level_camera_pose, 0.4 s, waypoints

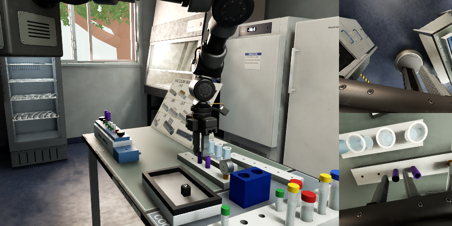R 104 300 849, 0 100 0, 52 0 -86, 32. L -721 -90 1264, 0 100 0, 96 0 -29, 110. Base. Camera 362, 0 20 98, 100 0 0
R526575462500600500552500414032 L320478566500600500596500471110 B500500500

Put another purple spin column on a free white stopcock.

R526575462500600500552500414009
